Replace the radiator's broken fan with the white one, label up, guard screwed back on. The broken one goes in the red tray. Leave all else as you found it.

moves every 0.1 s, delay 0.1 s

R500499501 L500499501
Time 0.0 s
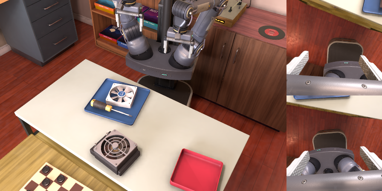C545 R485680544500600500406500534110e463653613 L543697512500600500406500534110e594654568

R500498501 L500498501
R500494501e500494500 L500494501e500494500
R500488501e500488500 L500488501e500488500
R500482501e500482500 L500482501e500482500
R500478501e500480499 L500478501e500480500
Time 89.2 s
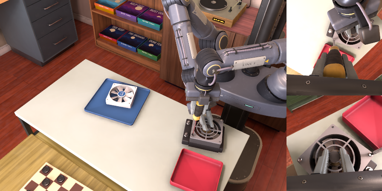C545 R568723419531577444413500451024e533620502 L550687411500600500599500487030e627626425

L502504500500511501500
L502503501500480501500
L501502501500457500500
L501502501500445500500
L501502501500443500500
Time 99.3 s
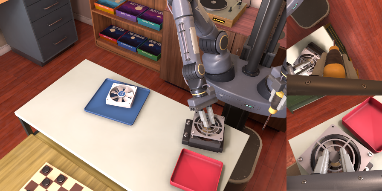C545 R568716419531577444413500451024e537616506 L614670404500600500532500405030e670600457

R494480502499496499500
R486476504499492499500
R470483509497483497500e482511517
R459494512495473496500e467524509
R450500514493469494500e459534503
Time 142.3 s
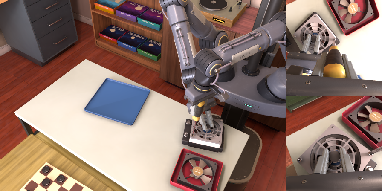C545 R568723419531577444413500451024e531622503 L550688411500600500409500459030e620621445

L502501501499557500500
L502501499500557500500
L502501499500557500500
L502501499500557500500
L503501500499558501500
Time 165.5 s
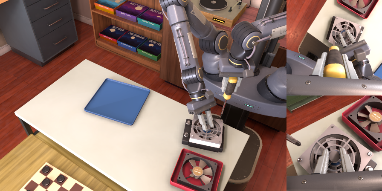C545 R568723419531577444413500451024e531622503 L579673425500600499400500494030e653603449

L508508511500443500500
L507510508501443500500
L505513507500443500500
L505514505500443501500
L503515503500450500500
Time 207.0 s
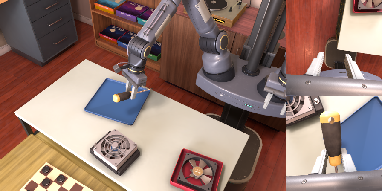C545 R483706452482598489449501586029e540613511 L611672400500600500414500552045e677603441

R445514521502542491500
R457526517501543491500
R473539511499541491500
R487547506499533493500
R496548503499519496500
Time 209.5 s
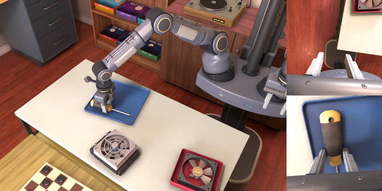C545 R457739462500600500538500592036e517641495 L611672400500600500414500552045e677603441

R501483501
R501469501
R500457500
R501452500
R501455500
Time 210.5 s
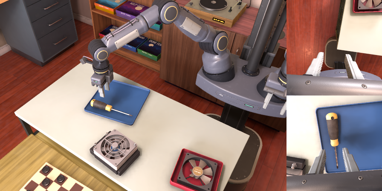C545 R457712462500600500538500592036e523631499 L611672400500600500414500552045e677603441

hold
hold
hold
hold
hold
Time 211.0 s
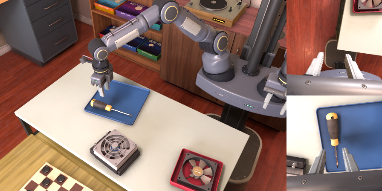C545 R457712462500600500538500592036e523631499 L611672400500600500414500552045e677603441

hold
hold
hold
hold
hold
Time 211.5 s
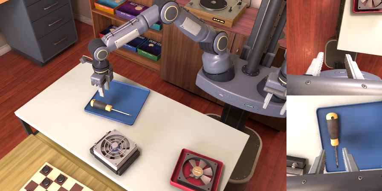C545 R457712462500600500538500592036e523631499 L611672400500600500414500552045e677603441

done
